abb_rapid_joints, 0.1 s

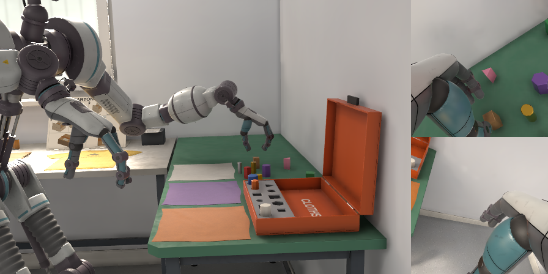R joints 86 81 -68 141 50 -71 64, 538 -297 223, 0 0 -100, 100 1 0, 119, tips 21 -14 152, 30 130 154, 6 130 155. L joints 13 50 24 107 38 -74 25, 579 661 92, 0 0 -100, -90 -44 0, 45, tips 21 -26 153, 30 -90 154, 5 -90 154. Torso joints 468. Camera 1138 -1027 461, -41 89 -18, 91 42 -4
T_ROB_R: MoveAbsJ [86.3,81.1,-68.3,140.8,50.1,-71.3,64.1], vmax, fine, tool0;
T_ROB_R: g_MoveTo 119.0;
T_ROB_R: Set_thumb [21.3,-13.6,151.9];
T_ROB_R: Set_index [29.9,129.6,153.6];
T_ROB_R: Set_middle [5.8,130.3,154.5];
T_ROB_L: MoveAbsJ [13.1,50.4,23.9,107.0,38.5,-74.1,24.9], vmax, fine, tool0;
T_ROB_L: g_MoveTo 44.5;
T_ROB_L: Set_thumb [21.3,-25.5,152.8];
T_ROB_L: Set_index [30.2,-90.4,154.2];
T_ROB_L: Set_middle [5.4,-90.4,154.1];
Set_torso [468.4];

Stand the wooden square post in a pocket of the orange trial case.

T_ROB_R: Set_thumb [21.2,-13.5,151.9];
T_ROB_R: Set_index [30.0,129.5,153.6];
T_ROB_L: MoveAbsJ [13.0,50.2,23.7,107.0,38.2,-73.8,24.9], vmax, fine, tool0;
T_ROB_L: Set_thumb [21.5,-25.2,152.8];
T_ROB_L: Set_index [30.2,-90.5,154.1];
T_ROB_L: Set_middle [5.4,-90.5,154.1];
